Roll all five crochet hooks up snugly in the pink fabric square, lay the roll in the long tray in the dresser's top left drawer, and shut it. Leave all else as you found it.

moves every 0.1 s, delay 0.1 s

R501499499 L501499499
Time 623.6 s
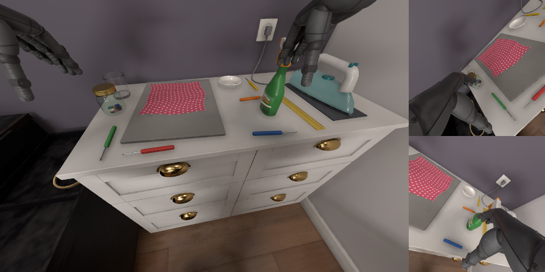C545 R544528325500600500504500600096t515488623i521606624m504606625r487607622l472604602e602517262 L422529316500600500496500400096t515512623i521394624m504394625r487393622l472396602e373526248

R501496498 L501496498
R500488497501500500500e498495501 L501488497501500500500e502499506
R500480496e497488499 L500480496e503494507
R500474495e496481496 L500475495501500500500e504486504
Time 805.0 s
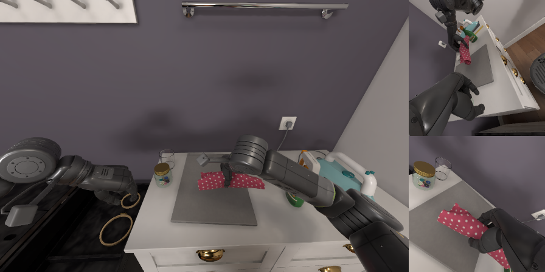C530 R516597335500600500495500600025t518532625i521572626m504571625r487568622l472575609e587584295 L438593313495598516405500469013t514473624i515434625m506457574r490460566l478461559e363569251

hold
hold
B499500501
B497500501
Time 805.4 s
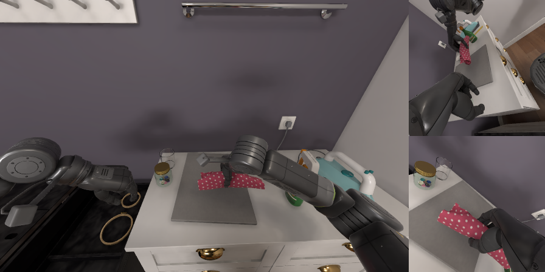C530 R516598335500600500495500600025t518532625i521572626m504571625r487568622l472575609e587584295 L438593313495598516405500469013t514473624i515434625m506457574r490460566l478461559e363569251

B495500500
B494500500
B492499501
B491499501
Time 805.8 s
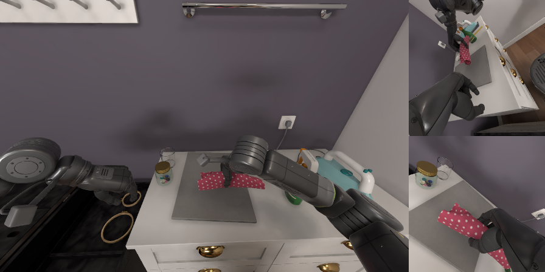C530 R516598335500600500495500600025t518532625i521572626m504571625r487568622l472575609e587584295 L438593312495599516405500469013t514473624i515434625m506457574r490460566l478461559e363569250

B491499501
B491499501
B490499501
B490500501
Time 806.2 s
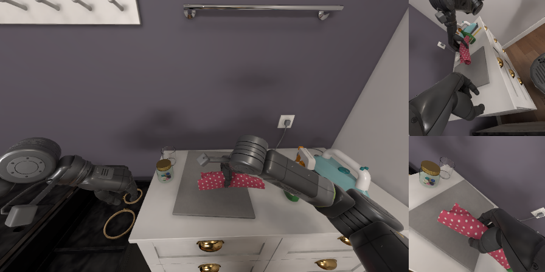C530 R516598335500600500495500600025t518532625i521572626m504571625r487568622l472575609e587584295 L438593312495599516405500469013t514473624i515434625m506457574r490460566l478461559e363569251

B490500501
B490499501
B491499501
B493500500
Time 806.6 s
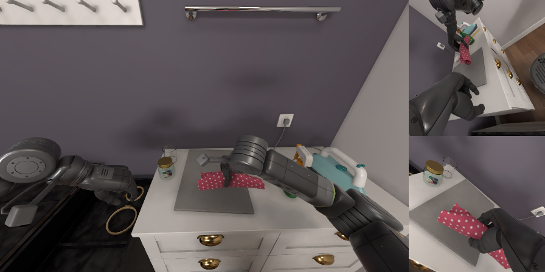C530 R516598335500600500495500600025t518532625i521572626m504571625r487568622l472575609e587584295 L438593313495599516405500469013t514473624i515434625m506457574r490460566l478461559e363569251

B494500500
B495500500
B497500501
hold
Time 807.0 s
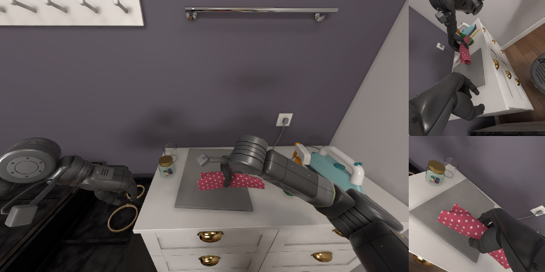C530 R516598335500600500495500600025t518532625i521572626m504571625r487568622l472575609e587584295 L438593313495599516405500469013t514473624i515434625m506457574r490460566l478461559e363569251

B499499500
B498499500
B497500500
B495500501
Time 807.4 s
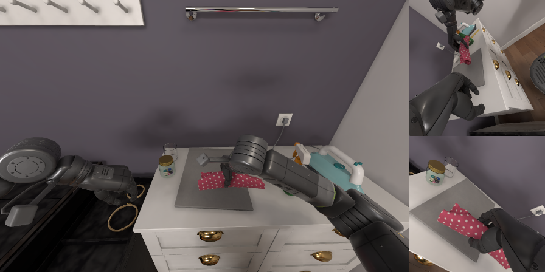C530 R516598335500600500495500600025t518532625i521572626m504571625r487568622l472575609e587584295 L438593312495599516405500469013t514473624i515434625m506457574r490460566l478461559e363569250

B493500501
B492500501
B492499500
B491499500
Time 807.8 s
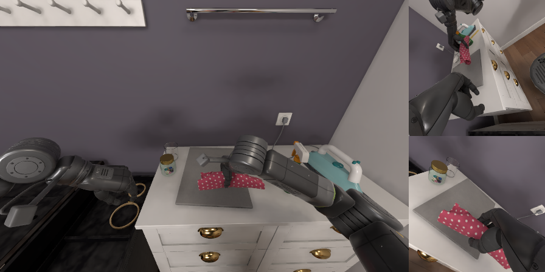C530 R516597335500600500495500600025t518532625i521572626m504571625r487568622l472575609e587584295 L438593312495599516405500469013t514473624i515434625m506457574r490460566l478461559e363569251

B490499501
B490499501
B490499501
B490500501
